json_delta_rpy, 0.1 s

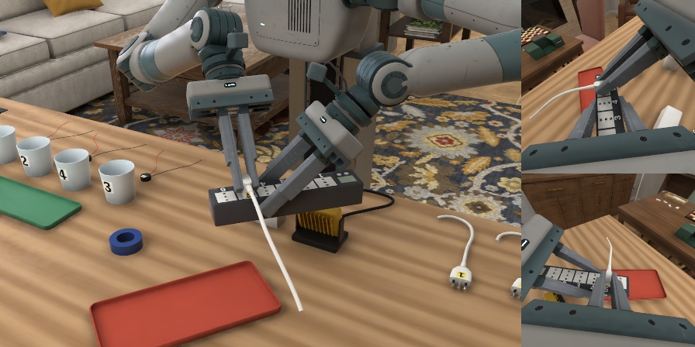R 680 310 178, 44 55 -71, 78 -62 0, 12. L 655 323 143, 57 -46 -68, -62 -78 0, 50. Camera 1270 784 605, -70 -53 -48, -60 80 -1

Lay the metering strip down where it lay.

{"right": {"position": {"x": -0.8, "y": -0.6, "z": 2.0}, "grip": 0.00}, "left": {"position": {"x": 0.7, "y": -0.8, "z": -1.9}, "rotation": {"roll": 0.1, "pitch": 0.7, "yaw": 0.0}, "grip": 0.31}}
